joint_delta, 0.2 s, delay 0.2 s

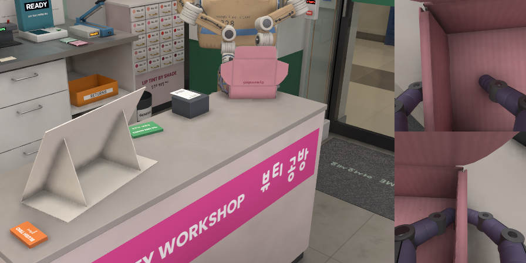R joints 95 2 -116 89 -65 -42 -92, 538 -101 24, 72 -4 -69, -3 -100 3, 4, tips 0 -12 143, 0 9 144. L joints 101 -3 -115 75 -67 -7 -104, 507 90 22, 38 7 -92, -4 -100 -9, 45, tips 0 31 146, 0 -32 147. Torso joints 483. Base. Camera 2619 -375 775, -91 6 -41, 6 100 0

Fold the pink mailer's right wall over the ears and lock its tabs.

R476485473514497411541496t500518491i500469482 L493488492484499502496504t500508502i500503499 B500500500
